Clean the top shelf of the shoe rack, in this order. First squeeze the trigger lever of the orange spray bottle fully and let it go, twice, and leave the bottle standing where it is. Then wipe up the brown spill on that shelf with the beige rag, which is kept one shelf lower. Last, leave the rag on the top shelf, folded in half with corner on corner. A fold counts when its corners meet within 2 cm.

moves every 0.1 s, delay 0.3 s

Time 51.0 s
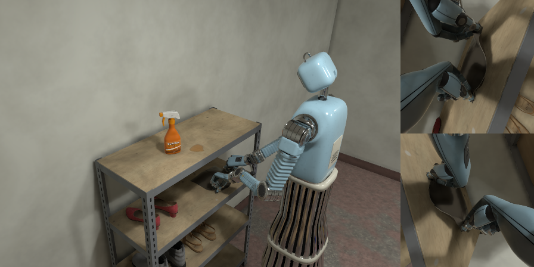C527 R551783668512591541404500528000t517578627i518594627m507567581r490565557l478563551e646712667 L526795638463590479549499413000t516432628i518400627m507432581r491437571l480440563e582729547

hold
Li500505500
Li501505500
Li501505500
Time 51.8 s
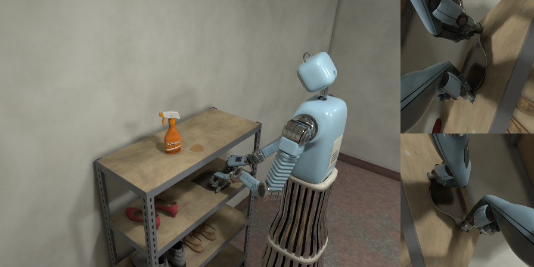C527 R551783668512591541404500528000t517578627i518594627m507567581r490565557l478563551e646712667 L526795639463591480549500413000t516432629i518405628m507431581r491437571l480440563e582729547

Lt502482493i502515494m500501496r500500496l501500496
Lt501482493i501516494m501501496r500500496l501500497
Lm501501496l501500497
L500501499r499500496l500500497
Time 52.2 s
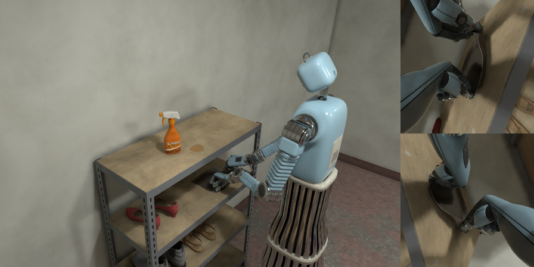C527 R551783668512591541404500528000t517578627i518594627m507567581r490565557l478563551e646712667 L525795638463591479549500413000t516424627i521409626m507429579r491437567l480440559e582729546

L500493498m500501496r499500496l500500497
L499485497m500501496l500500497e494498491
L500480496t502486495i501512497r500500497l500499497
L499479495t502489496i501508498m500501496r500499497l500499497
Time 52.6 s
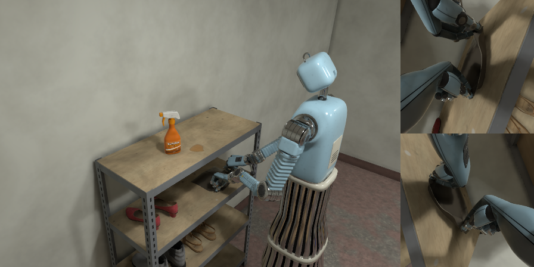C527 R551784668512591541404500528000t517578627i518594627m507567581r490565557l478563551e646712667 L526794638463591479549500413000t515424627i520409626m507428578r491438562l479439555e582729546

L499481494t502487495i501510497m500501496
L499486495t502485495i502512496r499498499l500499499
Lt502484494i502514495m500501496r499498499
Li502513495
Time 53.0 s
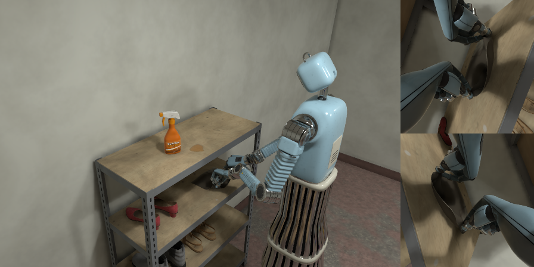C527 R551783668512591541404500528000t517578627i518594627m507567581r490565557l478563551e646712667 L525785636463591480549500413000t515424627i519409626m507428574r491437559l478438551e580728541

L500500500t502489496i501509498m501500496r500498498l501500499
Lt502492497i500506499m501501497
R501499499 L501499499r500499500
R510494492502495500500e509495508 L509494491501504502500m500502498
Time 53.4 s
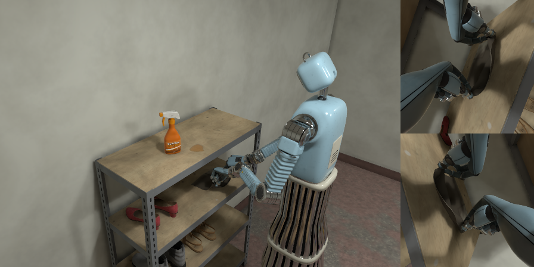C527 R551783668512591541404500528000t517578627i518594627m507567581r490565557l478563551e646712667 L525784635463591479549500413000t515424627i520409626m507427572r490436557l478437551e580728540

R522487482504488500500e521492515 L519487481502509504500
R531481475505485500500t500510496e529491517 L528481474503511505500t501490497i501508498m500502498
R535479471505485500500t500512496i502489497e531491515 L533478471503511505500t502488496i502510497
R534477469505485501500t500514495i502487496e529491513 L532476469504511505500t502486495i502511496
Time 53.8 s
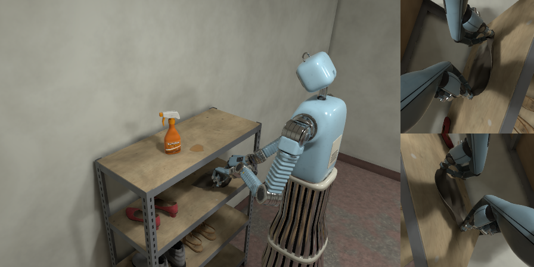C527 R555781664508589544402499519000t517578627i518594627m507567581r490565557l478563551e651710671 L529781632459590483543503410000t515424627i519409626m507428570r490435557l478437550e581727532

R532475469505486501500t500515494i503485495e525490511 L529475468504510505500t502484494i502513495
R524471467504487501500t500518493i503483494m501499496e516492508 L521471467503507505500t502483493i502515494
R514467466504489502500t500519492i503481493e506495505 L511467466502505505500t502482493i503516494
R503464466504490502500e494498502 L500464466502503505500
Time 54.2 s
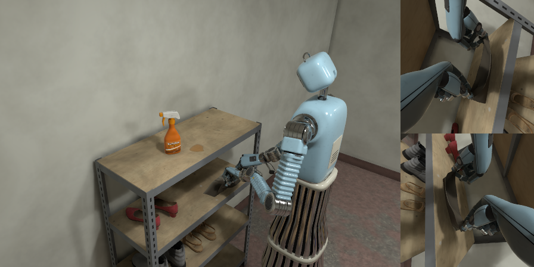C527 R567772653497586551400497499000t517579627i518594627m507567580r490565557l478563551e661707675 L541771620451587494529510405000t515424627i519409626m507428570r490435557l478437550e585723516

R494462467504491503500m500499496e485499500 L490462467503501504500
R487463467504491503500 L484463468503501504500
R483464467504491503500 L481465467502500505500
R480466467504491503500t501515494i503484494 L479467467502500506500
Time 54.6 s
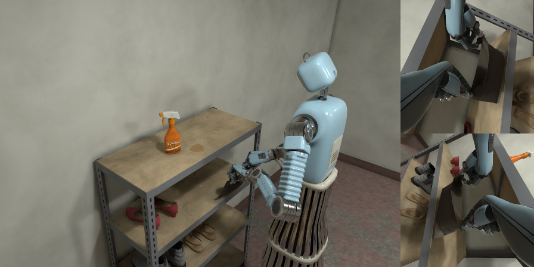C527 R571754637484582555402494481000t517579626i518594627m507568580r490565557l478563551e662705678 L543754604444583502522516404000t515424627i518409626m507427570r490435557l478437550e587710493

R478468468504491504500t501511496i502489497l500500499e464500493 L477468467502500506500
R476470467503491504500t499509497i499491498e461498492 L474470467503500505500
R474472467503491504500i497491497l501500500e461497489 L472471467503500505500
R474472468502493503500m501499496e460497484 L472471466502500506500
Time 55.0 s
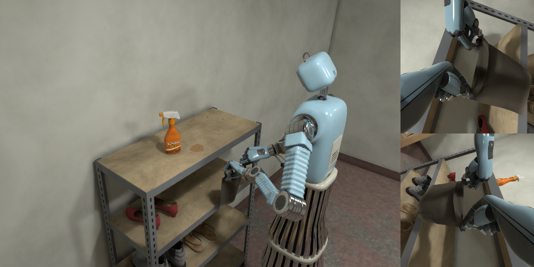C527 R563741624474578557405491469000t518580626i522594627m506568580r490565557l478563551e652706676 L535741592439579505519521404000t515424627i518409626m507427570r490435557l478437550e586698483

R474471467501495502500e459497480 L473471466501500506500
R474468470499500500500e456497472 L473469469501499506500
R474464473497506497500t501510496e454495465 L473466473500498506500
R477459479496509496500t501511496i502490497 L476461480499498505500
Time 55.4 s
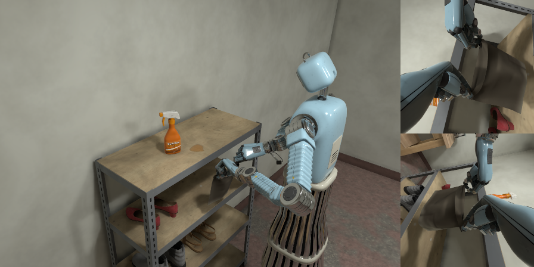C527 R550726608463574556411488457000t516579626i518594627m506568580r490565557l478563550e630704668 L522726575433574508516525405000t515424627i518409626m507427570r490435557l478437550e589678471

R481456486495511496500 L480458488498498505500
R490470493496508497500t501513495i502487496m501499496 L488470495
R498488498499503499500t501515494i502485494 L495488499500499502500
hold
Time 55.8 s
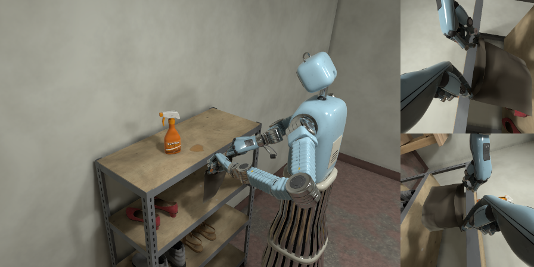C527 R540709598474579556405491469000t517579626i519594627m506567580r490565557l478563550e611701652 L511709566428569506516525405000t515424627i518409626m507427570r490435557l478437550e588664468

Rt500510496i500490497 Lt502483493i503515494
Rt499509497i497491498 Lt502487495i502510496m500502498r499500499
Ri498491497 Lt502492497i501506498
R495491504499502499500 L494490506500500501500
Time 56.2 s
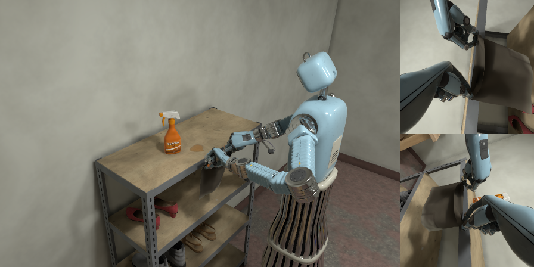C527 R539706598477580556404492472000t518579626i522593627m506566580r490565557l478563550e608700649 L510706566427568506516525405000t515424627i518409626m507427570r490435557l478437550e588662468

R487477510499506498500m501499496 L483477515500500502500
R482478518499509498500 L476479525m500502498r500500501
R481492526499509499500t500512495i501489496 L474492534500500501500
R482502531499508499500t501514495i502487496 L476502539t501489497i501508498
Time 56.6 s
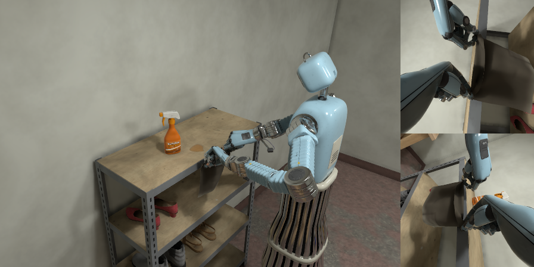C527 R538703599479580556404493474000t517578627i519593627m506567579r490565557l478563550e608699649 L508703568426567506516526405000t515424627i519409626m507428569r490435557l478437550e586661468

R484506532499508499500t501515494i503486495e503497512 L478505541t502488496i502510497e453507527
R486507530500507499500t501517493i503484494m501499496 L480506540500501501500t502486495i502511496e456506530
R487506528500507500500t500515494i501485494m501499496 L480506540499502500500t502482493i503516494e460507531
R490504526499506500500t499513495i498487495 L482504541498503499500t502481493i503517494e463506532
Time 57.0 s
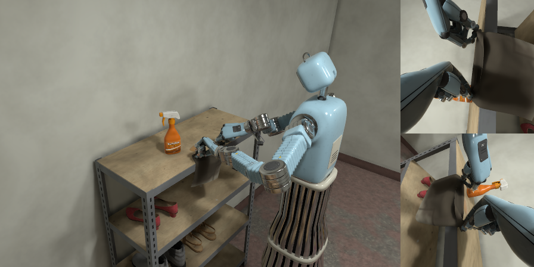C527 R529701612490582556401495489000t517579627i520593627m506566579r490565557l478563550e605695650 L496701585425566506516526405000t515424627i519409627m507427569r490435557l478437550e561659479

R493502526500506500500t500511496i499489496 L485502542497503499500t502480492i503518493e465503534
R504501524500505499500t501510496i501492497 L497501539495504498500
R518501521500504499500t501512496i502490497 L514500532494505498500
R527500520500504500500t500510496i500491497 L525500527494505498500
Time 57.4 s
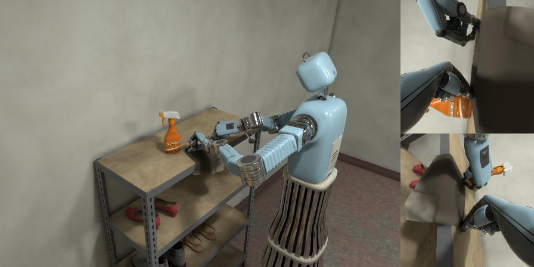C527 R525703622496582557400496498000t516579626i518593627m506566579r490565557l478563550e606695653 L488703600426567506514523404000t515424627i519409627m507427569r490435557l478437550e548661489

R528499522501504500500i501490497m501499496 L528500527494504497500t502482493i502516494
R510500517501504499500t500512495i501488496 L510500520494504497500t502481493i502518493
R483501505500504499500t500514494i502486495 L484500507494504498500t502480492
R466500495500504499500t500513495i502488496m502499496 L466500497496503498500i504518493
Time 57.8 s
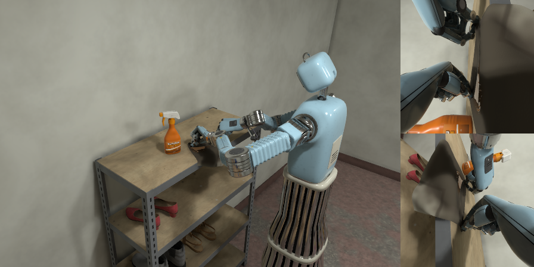C527 R534703633500582557400497505000t517579626i518594627m506565579r490565557l478563550e613697660 L495703616428570503508513401000t516423627i519409627m507427569r490435557l478437550e536661503

R463499493t500511496i502490497 L462500493498502498500
R481499501500501500500t500512495i502488496 L480499501
R508500515500501500500t500514494i502486495 L508498515499500499500i504519493
R525499524t500513495i502488496 L526498524
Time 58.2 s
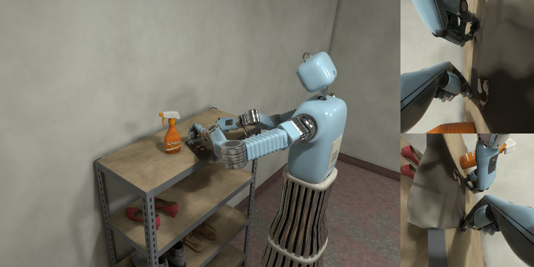C527 R525703634504582557400499510000t517579626i518593627m506564579r490565557l478563550e609695657 L486703617430572501504506400000t515423627i518409627m507426568r490435557l478437550e533656507

R529499525500501500500t500510497i502491498e522505523 L530499526499499500500t502481493i503517494
R512500517t500512496i502489497m501499496 L512499517t502485495i502512496m500503499
R484501504500502499500t500514495i502487496m501499495 L484500503i502513495
R466500495t500513495i502489496m501499495 L466501495500500499500t502482493i503515494
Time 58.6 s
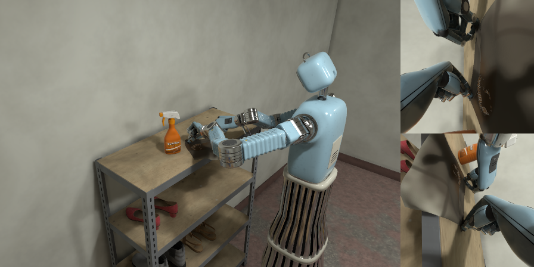C527 R531703642505582557401499511000t517578627i518593627m506564579r490565557l478563550e613695662 L492703625431573500505504400000t515424627i519409627m507426568r490435557l478437550e530659513

R462500492501501500500 L462500494499500498500t502483494i503513495
R480500501t500514495i502487496 L480499502t502482493i503515494
R508500515500501500500t499515494i501485495 L509499515t502481492i502518493
R526500524t500517493i502483494 L527500524500499500500t502479492i500519492
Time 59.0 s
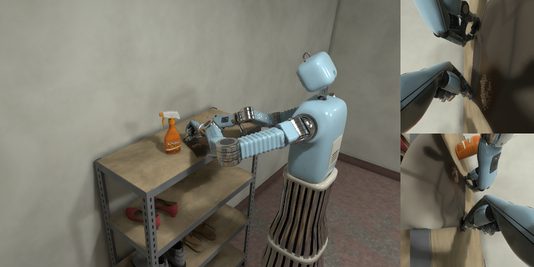C527 R520703642508582557401500514000t518579627i520594628m506565579r490565557l478563550e607692658 L480703625432574499505503400000t516424627i520409627m507426568r490435557l478437550e529657516

R530500525t500519492i503481493 L530499525499499500500t502481493i501517493
R512500517500501500500t501520492i504479492 L512499517t502485495i501512496r500500499
R484500504 L484499504t503484494i502513495
R465500495500502499500 L466501495500499499500t503481493i503516494m501504500r500499500
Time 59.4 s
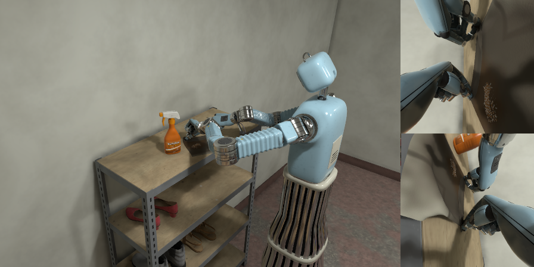C527 R527703650508582557401499514000t517579626i518594627m506565578r490565557l478563550e613694664 L488703633433574498506502400000t515424627i519410627m506426568r490435557l478437550e527662522

R461500492t501521491i504479492m501499496 L461500493t503483494i503514495
R480499502 L479499503499500499500t503481493i503516494r500500501
R507499518500501501500 L507499518t503479492i504518493
R524500528e521505523 L525499528t503478491i504520492
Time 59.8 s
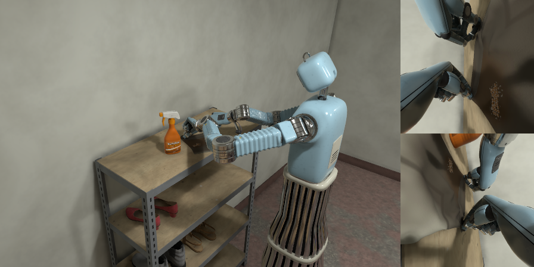C527 R518703651510582557401501517000t517579626i519593627m507566578r490565557l478563550e609691661 L479703633433575497507502400000t515424627i518410627m507426568r490435557l478437550e526661524

R528500530500500500500t501519492i504480493m501499496 L530499531500500500500t503479492i503518493e496510522
R517500528t500517493i503482494 L519499527t503484494i503513495r499500499
R501499526t501519492i504480493 L503499522t502487496i501509497
R490500526t500521491i503478491 L494501519
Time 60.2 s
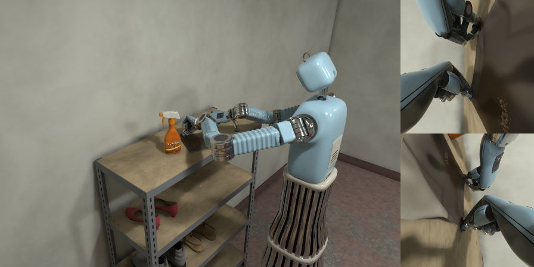C527 R523703660510582557402500518000t517579626i518593627m507565578r490565557l478563550e613691667 L484703643434575496507501400000t515424627i519410627m507426568r490435557l478437550e524663533

R487501528t500521491 L492500519500500500500
R489500528 L493500519t502486495i501510497r500500501
R490500528 L495499519t502484494i502512496
R490500525 L495499517t503483494i503514495
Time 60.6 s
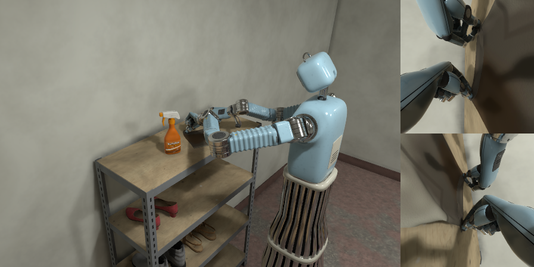C527 R521703670511582557402501518000t517579626i519593628m506565578r490565557l478563550e616690670 L483703651434575496507500400000t515424627i519410627m507426568r490435557l478437550e523664540

R491500521m501499496 L495500514t502484495i502513496
R493500515 L496500510t503483494i503514495
R496500510 L498499508500500500500t503481493i503516494
R499500506 L499500505t502485495i502511496r500499499
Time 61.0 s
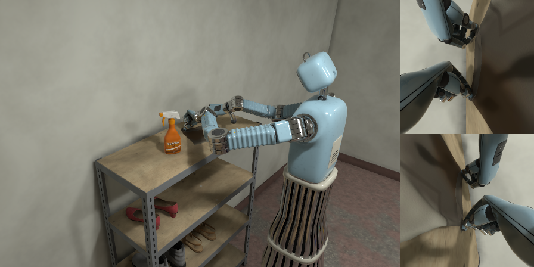C527 R516703683511582556402501518000t517579626i519593628m507566578r490565557l478563550e616686673 L480703659435575495507500400000t515424627i519410627m507426568r490436557l478437550e522665550

Rt500517493i502483494 L500500502t502487496i502509497
Rt499512495i501488496r500500499l500500499
Rt499512495
Rt499514494i499485495m501499496r499500500l501500500 Lr500500501
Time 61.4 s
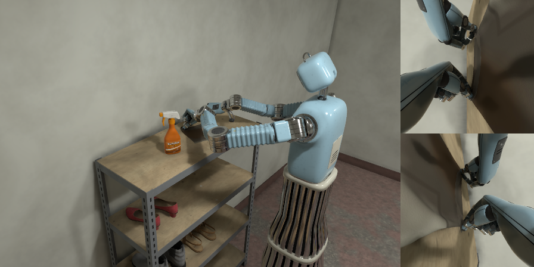C527 R515703686511582557402501518000t518580626i520594628m507566578r490565557l478563550e616686673 L480703662435576495507500400000t515424627i519410627m507426568r490435557l478437550e523665553

R500499500m502499496
R503491495499504501500t500512496i502489497 L503492495500499498500
R508481488497508502500 L507481488500498494500
R513478479496510502500t500513495i502487496 L512477480501498492500i501510497
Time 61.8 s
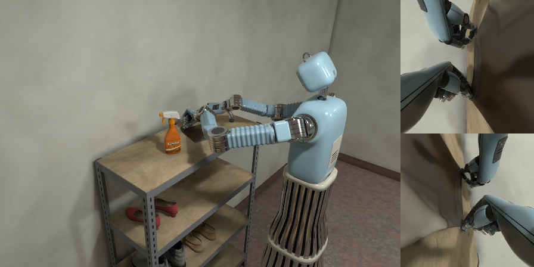C527 R515703686511582557402501518000t517579626i518593627m506563578r490565557l478563550e616686673 L480703662435576495507500400000t515424627i520410627m507426568r490435557l478437550e522665553

R517482474496511501500t500515494i502485495 L516481474501498492500t502485495i501511496
R518487471496511501500t501517493i503483494 L518487471501497492500t502484494i501513495
R519492470496511501500t501518492i504481493 L518492470501497492500t502482493i502515494
R518495472495511501500t501520491i504480492 L517495472500497491500t502480493i503516494
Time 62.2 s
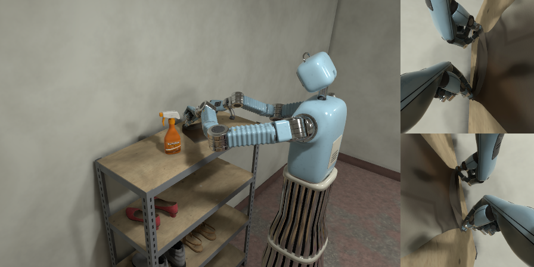C527 R520696678516585550405499531000t517579626i518593628m506564578r490565557l478563550e613685671 L485695654442582495510500401000t515424627i519410627m507426568r491435557l478437550e522659545

R516496475495511501500t501521491i504478492e489497490 L515495475500497491500t503479492i504518493
R511497484497508500500m501499496e492493496 L511498484500498494500t503478491i503519492
R505499493 L505499494
Ri503479491m501499495 Lt503478491
